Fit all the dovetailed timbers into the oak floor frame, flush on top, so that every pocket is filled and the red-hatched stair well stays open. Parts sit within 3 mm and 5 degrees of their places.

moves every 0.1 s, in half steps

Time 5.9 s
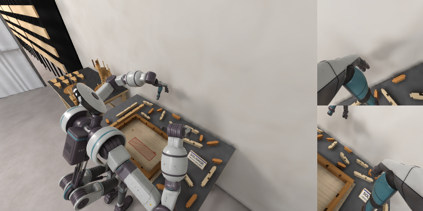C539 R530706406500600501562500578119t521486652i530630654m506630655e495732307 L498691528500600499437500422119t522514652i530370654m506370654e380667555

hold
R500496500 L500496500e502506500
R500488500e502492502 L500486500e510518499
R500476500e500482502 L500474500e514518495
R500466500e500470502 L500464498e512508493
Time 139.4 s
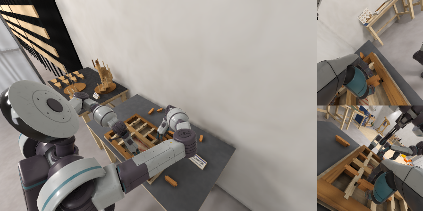C539 R496743443492599507430499428019t522539653i534578655m509578654e526652360 L442743405511599510428502570019t521462653i533423655m509423654e329666485

R498502500
hold
hold
hold
R502502502498500502500 L502506500500500502500
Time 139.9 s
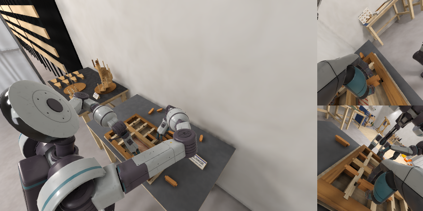C539 R496743443492599507430499428019t522539653i534578655m509578654e526652360 L442743405511599509428501570019t521462653i533423655m509423654e329666485

R502508504496498504500 L502510502498500504500
R500514502 L500514504
R500516500498500500500 L500512504
R504508498 L496508498
R504502494498500498500 L494504494498500502500
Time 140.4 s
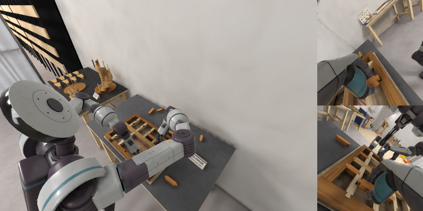C539 R496746443490599504431497428019t522539653i534578655m509578654e524654362 L441746405509599508428501570019t521462653i533423655m509423654e329668485

R502504498491500489500 L500506500489500511500
R496510506485500483500e474492541 L506512506481500519500
R496514508489500487500e478496533 L506514506483500513500
R496514504e489504517 L504514504
R496514500 L502514500
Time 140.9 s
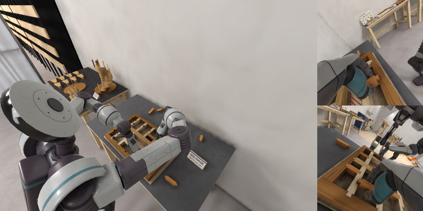C539 R496749444499600496430497428019t522539653i534578655m509578654e521654367 L442749406500600498428502570019t521462653i533423655m509423654e333667486

R498512498500500500500 L502514498
R498516500 L500516500
R500516502 L500514502
L500510502
R500502500
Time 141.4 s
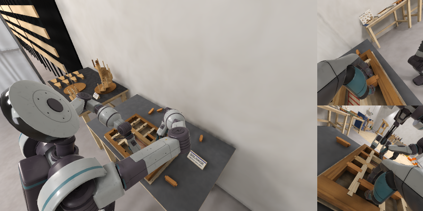C539 R496752444499600496430496428019t522539653i534578655m509578654e520656368 L442752406500600498428502569019t521462653i533423655m509423654e333668486

hold
hold
hold
R500506500t500511497i499494498m499495498 L500504500t501489497i500506498m500505498
R500508500t500504499i500498499m500498499 L500506500t500496499i500502499m500502499
Rt500499500i500501500m500501500 Lt500501500i500499500m500499500
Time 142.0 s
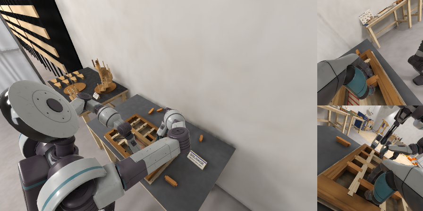C539 R496753444499600496430496428020t522538653i534578654m509578654e519657368 L442753405500600498428502569020t521462653i534422655m509422654e333669485

R498500500 L500500500
R498498500t500499500i500501500m500501500 L500498500t500501500i500499500m500499500
R500494500i500501500m500501500 L500496500t500501500
R500482500t500498500i500503500m500503500 Lt500503500i499497500m500497500
R500468496t500495500i500505500m500505500e508476494 L500496500t500505500i500494500m500495500
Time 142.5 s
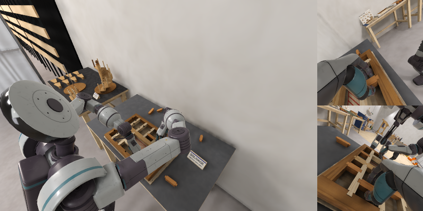C539 R496751444499600496430496428024t522536653i534581655m509581654e520656368 L442752406500600498428502569025t520465653i533420655m509420654e333669486

R503448482t500495500m500504500e521460479 L500484500t501504500i500495500e504486504
R506436460500498500500e534454458 L502468500500498502500
R512450431t500499500e546460432 L512448509500492502500
R515474405500498500500e553470415 L523438519500484500500
R516494391500496500500e551480405 L536454530500474500500
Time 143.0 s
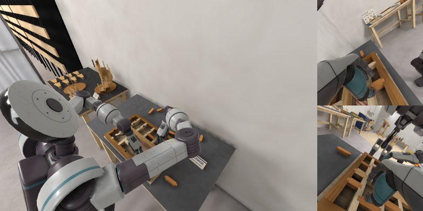C539 R498739430500600497431498427033t521531653i534585655m509584654e530646354 L445742408500600498424502565033t521469653i533415655m509416654e333663487

R516498389500496502500e547484402 L550476541500468500500
R518498391500496502500e541484402 L556492547502464500500
R516502391e535490404 L556500549502462500500
R516500393500496500500e529488403 L556498549502462498500
R516500389e525490399 L554502547502462500500
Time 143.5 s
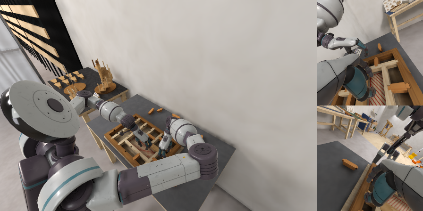C539 R502739400500600499434499425033t521531653i534585655m509585654e541641327 L459739420500600498407501536033t521469653i533415655m509416654e337665487

R516500389498496500500e519490401 L554500545502462500500
R516502391498496502500e515492401 L554502547502462498500
R516504393500496502500e511492396 L556500549502462498500
R516514393e505504402 L554504549502462500500
R515528411500498500500e500510422 L556498547502462498500
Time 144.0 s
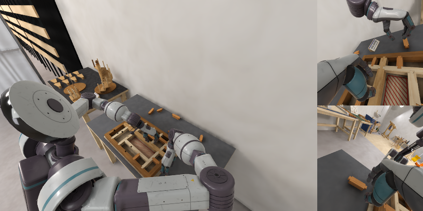C539 R506740370500600500436500423033t521531653i534585655m509585654e544640298 L474739433500600498400500501033t521469653i533415655m509416654e345669486

R510550430e499518448 L556502545502462498500
R504552460498498500500 L556504547502462500500
R503538488 L555502551502462500500
R502518502 L556502549502462500500
R500506502 L554502547504462500500e555514491
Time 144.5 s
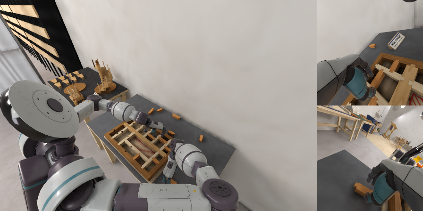C539 R507750361500600500437500422033t521531653i534585655m509585654e544644292 L487739444500600498405500469033t521469653i533415655m509416654e357675484

L554500547504462500500e557510491
L556500547504464498500e559510489
L556502547502464500500e561512487
L556500547502462500500e563510483
L556504547502462500500e565510481
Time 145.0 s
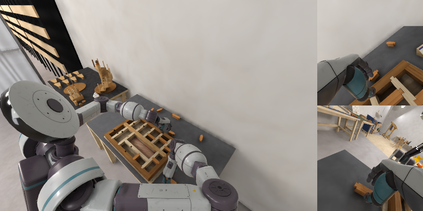C539 R507751361500600499437500422033t521531653i534585655m509585654e544644292 L503739459500600498424499436033t521469653i533415655m509416654e373677481

L554512545504462500500e565512477
L548532541504466500500e559520475
L540548534502474500500e549526475
L523552521502484500500e529526479
L510540507e511518489
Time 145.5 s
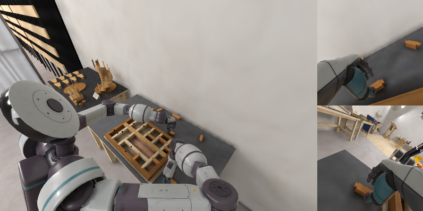C539 R508751361500600499437500422033t521531653i534585655m509585654e544644292 L515747468500600499444499417033t521469653i533415655m509416654e387682475

L500522500
hold
hold
hold
hold
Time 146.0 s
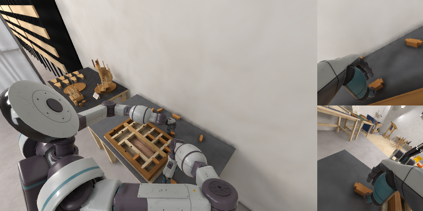C539 R507751361500600500437500422033t521531653i534585655m509585654e544644292 L515750469500600500444500417033t521469653i533415655m509416654e387683475

hold
R500510500 L500510500
R500520498 L500522500
R500528498 L502530500
R500528500 L502528500
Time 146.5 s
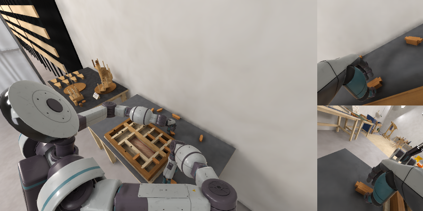C539 R508754361500600499437500422033t521531653i534585655m509585654e544646293 L515754469500600499444500417033t521469653i533415655m509416654e387685474

R498524500 L500526500
R500520500e500504506 L498520500
R500512500e500500506 L500512500
R500508500e500500502 L500508500
hold
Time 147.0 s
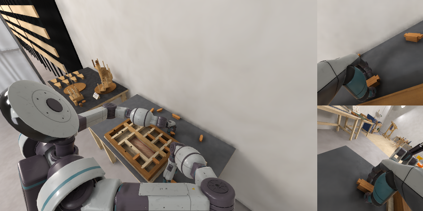C539 R507759361500600499437500422033t521531653i534585655m509585654e544648295 L515758469500600500444500417033t521469653i533415655m509416654e387688473

L500500500
hold
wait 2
Rt500504500i500496500m500497500 Lt500497500i500504500m500503500
Rt500505500i500495500m500495500 Lt500494500i500506500m500504500
Rt500505500i500495500 Lt500496500m500504500
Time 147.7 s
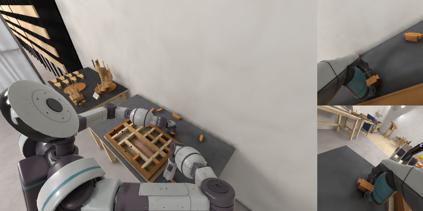C539 R507759361500600499437500422026t522535653i534581655m509581654e544648295 L515759468500600500444500417025t521465653i533420655m509419654e387688473

Rt500504500i500495500m500495500 Lt500497500i500506499m500505500
Rt500504500i500495500m500495500 Lt500497500m500504500
Rt499500500i499499500m499500500 Lt500502500i500501500m500501500
Rt500509497i499496498m499498498 Lt501492498i500503499m500502499
Rt502517495i499493497m499494497 Lt502483495i499507498m500506497
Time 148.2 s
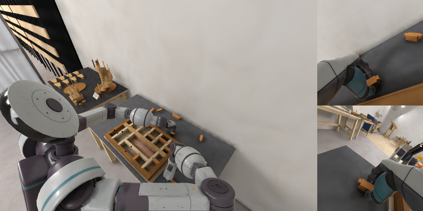C539 R507759361500600499437500422020t521538653i534578654m509578654e544648295 L515759468500600500444500417021t522463653i534423654m509422654e387688473

Rt502519494i499491497m500492497 Lt502477493i499511497m499509496
Rt502519494i498490497m500491497 Lm499509496
Li498512496m499510496
Rt502519494i498489497m499490496
Lt502480494i498511496
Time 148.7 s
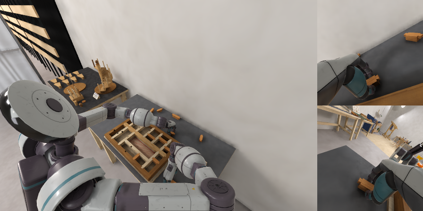C539 R507759361500600499437500422018t521539652i533578654m509578654e544648295 L515759468500600500444500417019t521462652i533423654m509423654e387688473

Li499510497
hold
Lt502481495m500509497
R500498500t502518495i499490497m500492497 L500498500
Lt502482495
R500496500 L500488500t502483495i498509497m499508497
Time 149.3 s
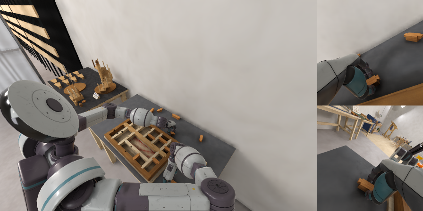C539 R507759361500600499437500422019t521539653i534577654m509578654e544648295 L515758468500600500444500417019t521462653i534423654m509422654e387688473

R500498500t502517495i499491497 L500476500t502484495
R500492500 L500452500t502485496i499508498e499476512
R500478500t502516495 L500426500e499462518
R500452500 L480416501m500507497e479460525
R500426502 L444426501498502498500e444468531
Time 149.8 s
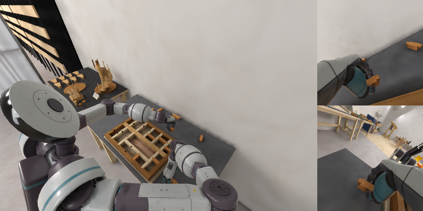C539 R508754361500600500437500422019t521538653i534577654m509578654e544645293 L514744468501600500444500417019t522462653i534423655m509422654e386681476

R491418520 L410452503498504498500t501486496e412478533
R477428551500502500500 L394476504496504498500e394486531
R466452578500502502500 L388496506496504500500t501487496e389494524
R461478596502502504500e497494590 L388504506496504500500e385494518
R461494602e493502600 L388504506496504498500e381490512
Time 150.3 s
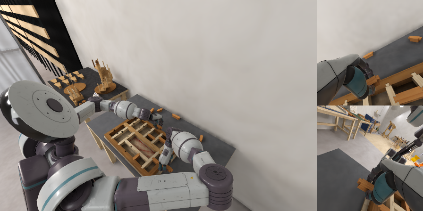C539 R500738379499600501436500423019t521538653i534577654m509578654e544639304 L483737470504600498440501420019t522462653i534424655m509423654e358677484

R459498600502502502500e489508600 L388502504496504498500e380486506
R457500598502502502500e485512597 L386502502496504500500t502485496e380482502
R457500600504502502500e481512593 L386500502496504500500e378476496
R459502600504504502500e477512591 L386502504496504498500e376474490
R459500600e473512591 L388502506496504498500e375468481
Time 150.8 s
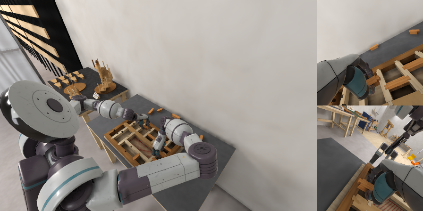C539 R489738406497600502434500425019t521538653i534577654m509578654e540642330 L453737470506600496437501422019t522462653i534424655m509423654e325672483

R459502600502502502500e469516589 L388504504496504498500e377464476
R459500600504502502500e465514586 L388498504496504498500
R459502598504502502500e462514584 L386502504496504500500
R459500600504502502500e458514582 L388500504496504498500
R459502600504502502500e454516580 L388502504496504498500
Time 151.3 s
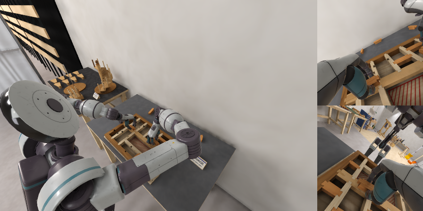C539 R478737431495600503433499426019t521538653i534577654m509578654e529646355 L426737471508600494435501424019t522462653i534423655m509423654e292660474

R457502600504504502500e450516579 L388502504496504498500
R459500600e444514579 L388500504496504498500
R459502600504502502500e438516579 L388502504496504498500
R459502600504502502500e434516577 L392506504496504498500
R459502600504502500500e426518578 L400516505
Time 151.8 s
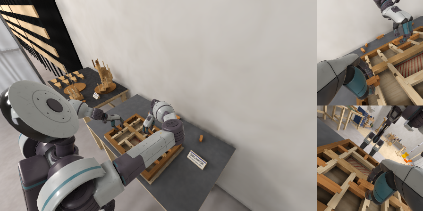C539 R466738461492600505431498427019t521538653i534577654m509578654e513651378 L393738472510599492432501427019t522462653i534424655m509423654e264642456

R461506596504502500500e422520572 L422524502498502498500
R463512594506502500500 L456528502498502498500
R470524573504502500500e431542550 L482526501
R484528545e455546524
R497522518e480534507
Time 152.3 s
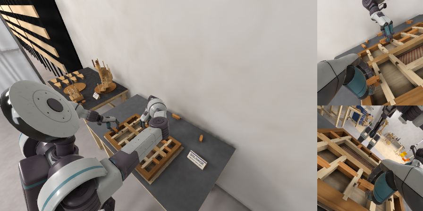C539 R458742480491599506430498428019t521538653i534577654m509578654e493660393 L384744473511599490431501428019t522462653i534423655m509423654e258637449

R502508504
hold
hold
hold
hold
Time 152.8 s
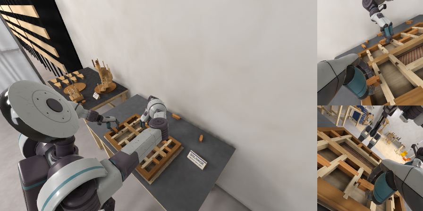C539 R458743480492599507430499428019t521538653i534577654m509578654e492662393 L384743473511599491431501428019t522462653i534424655m509423654e258637449

L500500500
hold
hold
hold
R500504500500502502500 L500504502500498500500
R502510498e504520492 L500508502500496500500
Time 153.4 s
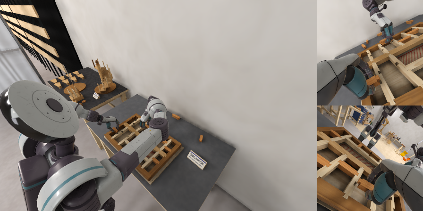C539 R458743479491599507430499429019t521538653i534577654m509578654e492662393 L384744473511599491432501427019t522462653i534423655m509423654e258637449

R502514498500502502500e500528492 L500512500
R502516498t503517495e498524496 L500512500
R504508498 L496508504
R502508494498500498500 L492506504502500502500
R500504500491500489500 L498504500511500513500
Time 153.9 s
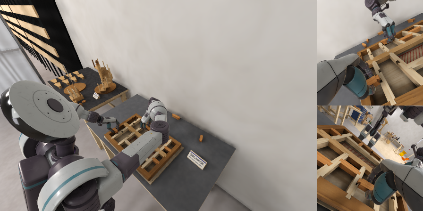C539 R459746479491599507429498429019t521538653i534577654m509578654e493667392 L384746473511599491432501426019t522462653i534423655m509423654e259638450

R496508504485500483500 L506510494519500521500
R496514506489500487500e457514526 L506514494515500515500
R498514506494500494500e474522509 L504514498
R498514500 L502514498
R498514498 L500514498
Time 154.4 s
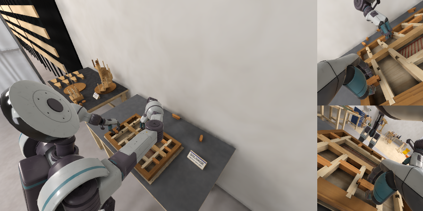C539 R458750479499600499429498429019t522538653i534577654m509578654e484670397 L385749473501600501432501426019t522462653i534423655m509423654e263642454

R500516500 L500514498
R500516502 L500516500
R500510500
hold
hold
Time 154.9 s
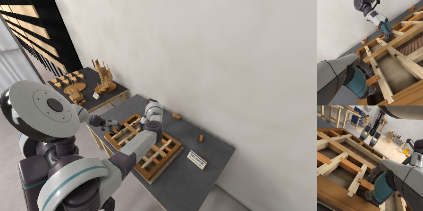C539 R458752479499600499429498429019t521538653i534577654m509578654e483671397 L385752473501600501432501426019t522462653i534423655m509423654e264643455

L500500500
R500502500t502513497i499494499m499494498 L500502500t501489497i499506498m499505498
R500506500t501504499i500498499m500498499 L500504500t500496499i500502499m500502499
R500508500t500499500i500500499m500501500 L500506500t500501500i500499500m500499500
Ri500501500
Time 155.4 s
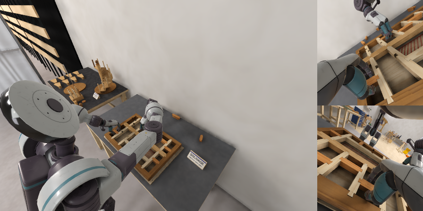C539 R458753479499600499429499429021t521537653i534578654m509578654e483672397 L385753473501600501432501426021t522464653i534422655m509422654e264644455

R500498500m500501500 Lt500501500i500499500m500499500
R500496500t500499500i500501500m500501500 L500498500i500499500m500499500
R500494500t500497500i500503500m500503500 L500494500t500503500i500497500m500497500
R500484500t500495500i500505500m500504500 L500482500t500505500i500493500m500494500
R502468500500502500500t500497500i500504500 L502468502500498500500i500494500
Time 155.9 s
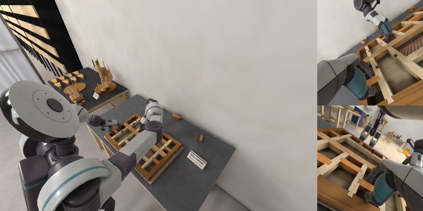C539 R458752479499600499429499429028t521534653i534582654m509582654e483671397 L385751473501600501432501427029t522467653i534418655m510418654e263643455

R508446498500508500500t500498500m500502500 L511448511500492500500t500502500i500497500
R516434497500514500500m500501500e541466482 L525436521500484500500
R526450493500524500500m500501500e549472473 L542450538500474502500
R534478492500534502500i500501500e554492465 L555476553500466502500
R538498492500538502500e554504459 L561494557500462500500
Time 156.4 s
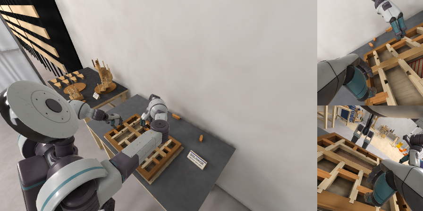C539 R462739478500600499420500440032t521532653i534584654m509584654e495665391 L391739479501600501444501417034t522469653i534415655m510415654e268646460

R538502492500538502500e550506457 L563500559500462500500
R536498492500538502500e548506456 L563500557500462502500
R537500490500538502500e546508454 L561500557502462502500
R537502490500538500500e547506452 L561502555502462502500
R539500490502538500500e547504450 L563500557502460500500
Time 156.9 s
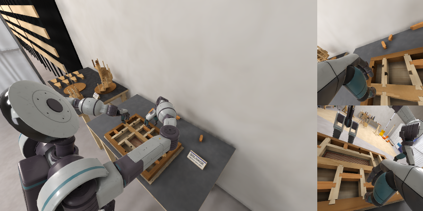C539 R473739476499600499403499476032t521532653i534585654m509585654e507666380 L409739496500600499480499402034t522469653i534415655m510415654e290659473

R539500490502538502500e545504450 L563502557502460500500
R539500490502538502500e543504450 L561502557502462502500
R539502490500538500500e541504452 L561500557502462502500
R539500490500536500500e539502452 L561500557502462502500e601526527
R538500492502536500500e537500450 L561502559504460502500e601522523
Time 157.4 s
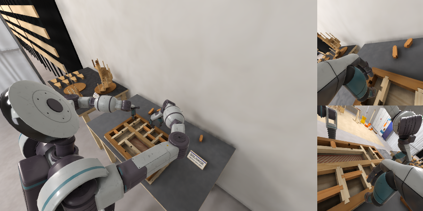C539 R483739473499600499400499508032t521532653i534585654m509585654e518667366 L424739510500600499513499401034t522469653i534415655m510415654e315668482

R536500492502538500500e535498450 L563500559504460500500e601522517
R537502490500538502500e533500450 L561502555502462500500e601524513
R537500490502538502500e533498450 L561500557502462500500e604520509
R537500490502538500500 L561500559502462500500e606518506
R539498490500536500500 L561502559502462500500e608514500
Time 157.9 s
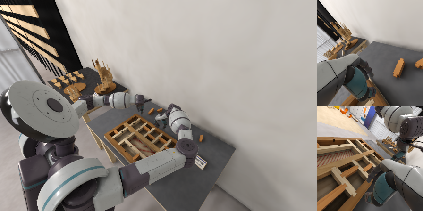C539 R494739471499600500411499546032t521532653i534585654m509585654e527666353 L442738527501600499551499414034t522469653i534415655m510415654e342673485

R537500490500536500500 L561502557502462502500e612510496
R536500492502538500500 L561500557504462502500e617506490
R537502490502538500500 L561506557504462500500e621506484
R539500490502538500500 L561510557504462500500e623502476
R537500490500536500500 L553530551504466500500e622506470
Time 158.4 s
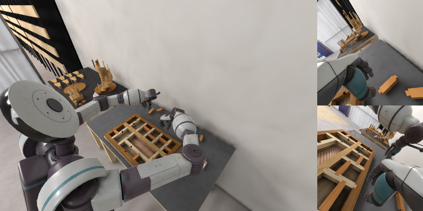C539 R504739468499600500433499574032t521532653i534585654m509585654e533662342 L458740543500600498578499438034t522469653i534415655m510415654e374674482

R537500490500536500500 L542550540504472500500e610512464
R536498492502538500500 L523550525504484500500e570514472
R535500490500538500500 L508538508
R535500490500536500500 L498522502
R536498492502536498500
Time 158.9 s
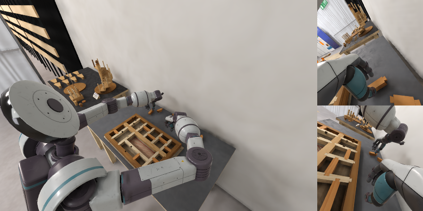C539 R514739466498600500463499593032t521532653i534585654m509585654e537656334 L464750548500600499586499449034t522469653i534415655m510415654e390677476

R537500490500538498500
R537500490500538500500e509468484
R536500492500538500500
R538500492500538498500 L500502500
R536500492500536498500
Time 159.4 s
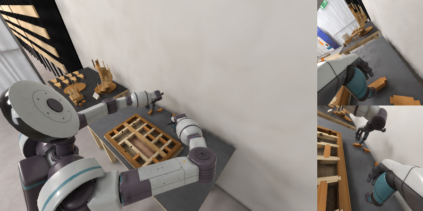C539 R525739463499600501498499600032t521532653i534585654m509585654e540650329 L464750548500600500586500448034t522469653i534415655m510415654e390677476

R536500492500536498500
R537500490500538500500
R537500490500538500500e503500490
R536500492500538498500e500500494
R536500494500538498500e500504498
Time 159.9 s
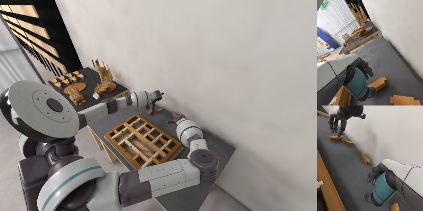C539 R535739461499600501533499595032t521532653i534585654m509585654e540649326 L464750548500600500586500448034t522469653i534415655m510415654e390677476

R536500492500538498500e500508500
R536502492498538498500e500508502
R536498492500538500500e498506504
R536502492500536500500e498506506
R536500492500536498500e497504510
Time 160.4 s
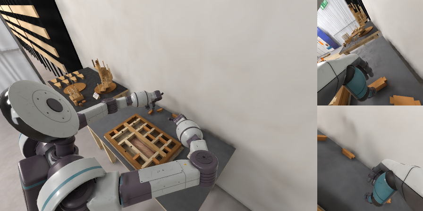C539 R545739458499600502564499577032t521532653i534585654m509585654e540651327 L464750548500600500586500448034t522469653i534415655m510415654e390677476

R534502492498538498500
R536500492498538500500
R536500492498538500500
R537502490498538498500
R536500492500536498500e493500522
